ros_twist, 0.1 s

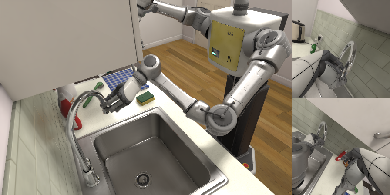R 605 -68 372, 0 0 -100, 100 0 0, 104, tips 9 -10 133, 25 112 135, 7 113 135, -11 113 131. L 787 99 256, 80 -36 -48, -41 -91 0, 20, tips 16 -34 134, 25 -72 135, 6 -69 136, -11 -62 131. Camera 840 722 705, -27 -76 -60, -91 40 -10

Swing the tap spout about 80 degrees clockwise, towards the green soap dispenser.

right_twist: {linear: {x: 0.002, y: -0.004, z: -0.001}, angular: {x: 0.00, y: 0.00, z: 0.00}}
right_gripper: {position: 0.104}
right_thumb: {thumb_x: 0.000, thumb_y: 0.000, thumb_z: 0.000}
right_index: {index_x: 0.000, index_y: 0.000, index_z: 0.000}
right_middle: {middle_x: 0.000, middle_y: 0.000, middle_z: 0.000}
right_ring: {ring_x: 0.000, ring_y: 0.000, ring_z: 0.000}
left_twist: {linear: {x: -0.038, y: 0.047, z: -0.001}, angular: {x: 0.00, y: 0.00, z: -0.26}}
left_gripper: {position: 0.001}
left_thumb: {thumb_x: 0.010, thumb_y: -0.061, thumb_z: -0.029}
left_index: {index_x: 0.000, index_y: 0.031, index_z: -0.010}
left_middle: {middle_x: 0.000, middle_y: 0.021, middle_z: -0.011}
left_ring: {ring_x: 0.000, ring_y: 0.000, ring_z: 0.000}
